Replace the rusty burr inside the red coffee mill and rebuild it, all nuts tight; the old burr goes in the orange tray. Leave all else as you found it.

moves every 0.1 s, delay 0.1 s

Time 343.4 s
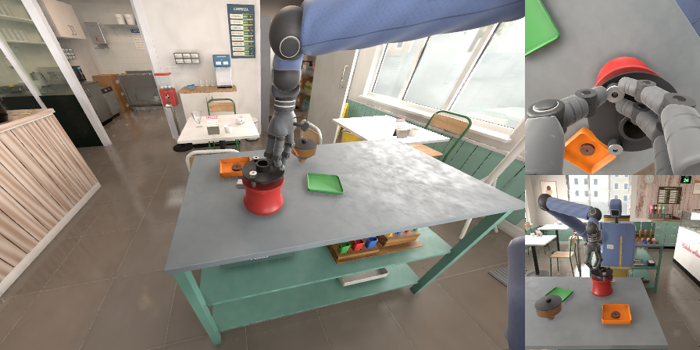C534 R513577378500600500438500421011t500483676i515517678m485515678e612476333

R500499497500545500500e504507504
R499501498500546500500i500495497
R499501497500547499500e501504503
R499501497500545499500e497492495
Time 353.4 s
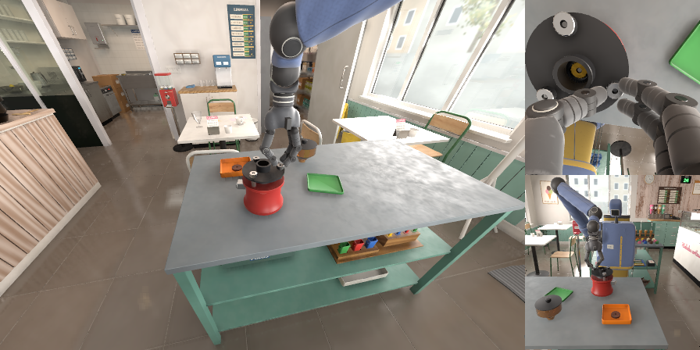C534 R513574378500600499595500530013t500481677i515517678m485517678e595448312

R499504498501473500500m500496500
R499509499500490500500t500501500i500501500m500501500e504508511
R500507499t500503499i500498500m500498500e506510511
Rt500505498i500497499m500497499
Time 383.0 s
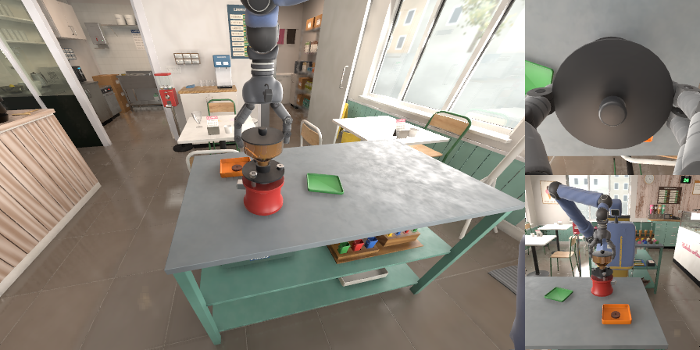C534 R498555378500600500401500488125t500424677i515571678m485571678e594456323

R499500501
R500502499
R500504499
R500506499
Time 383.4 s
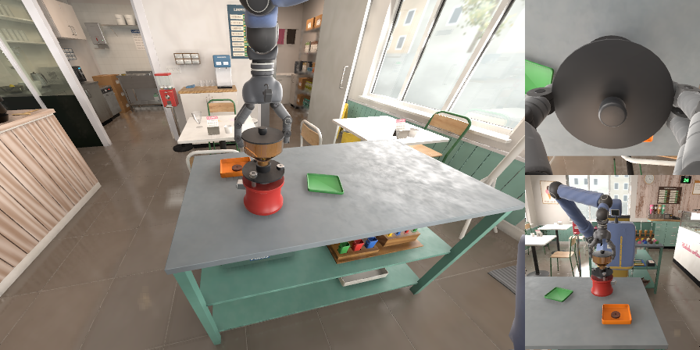C534 R498556379500600500401500488125t500424677i515571678m485571678e594456323

R499498499
R499498500
hold
hold
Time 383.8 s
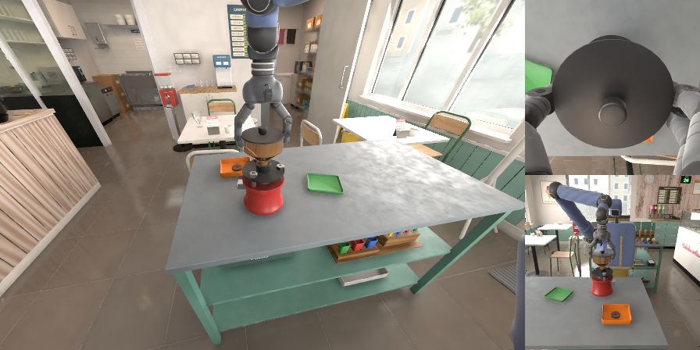C534 R498555379500600500401500488125t500424677i515571678m485571678e594456323

hold
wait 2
R498499499
R497500499
R497500500
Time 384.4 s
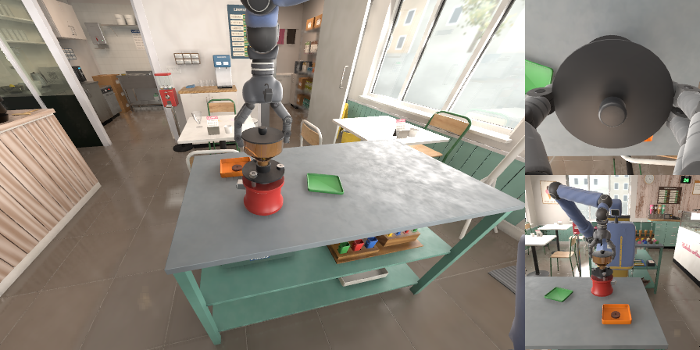C534 R498555379500600500401500488125t500424677i515571678m485571678e594456323

R498500502
R499500504
R501500503
R503501501
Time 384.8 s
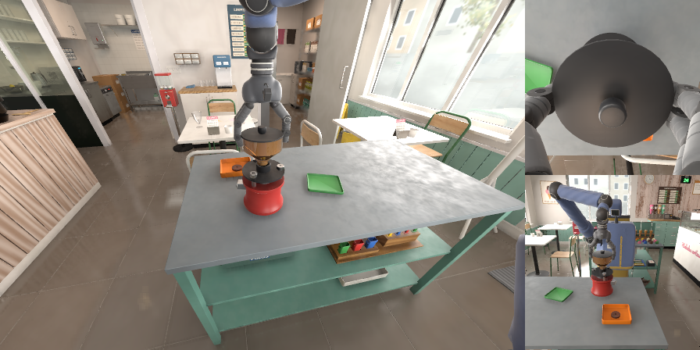C534 R498555380500600500401500488125t500424677i515572678m485571678e593456324

R503500497
R503500494
R502500494
R500500493
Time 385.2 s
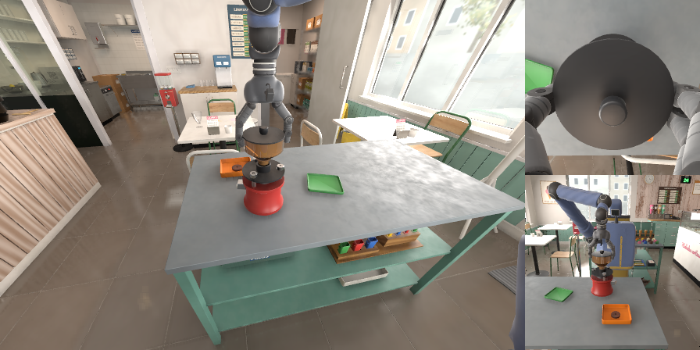C534 R499555379499600500401499488125t500425677i515572678m485572678e595457323

R499500493
R498500494
R496500496
R495500499
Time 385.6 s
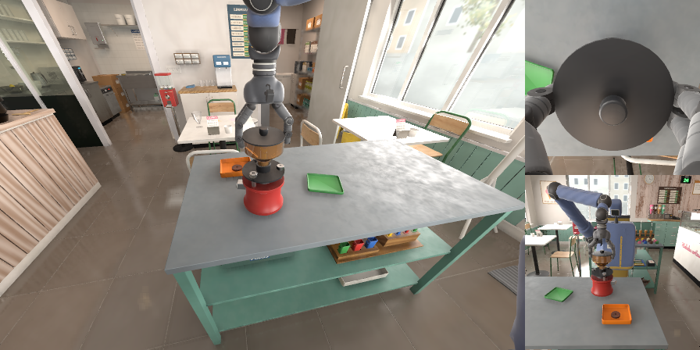C534 R499556378500600501401500488125t500425677i515572678m485572678e596456323

R496499502
R497498503
R499498501
R501499500
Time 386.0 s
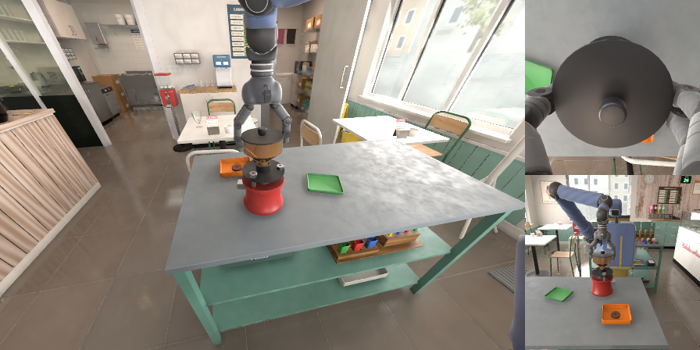C534 R498556379500600500401500488125t500424677i515572678m485571678e594456324

R501501499
R500503499
R499504499
R499505499e501502502
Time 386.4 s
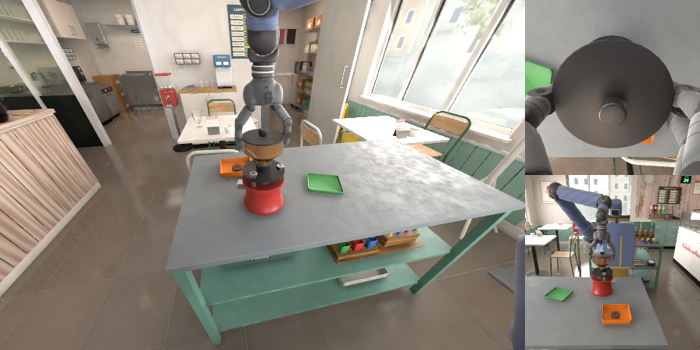C534 R498557379500600500401500488125t500424677i515572678m485571678e595457324

R499505499
R499505499
R499506499
R499506499
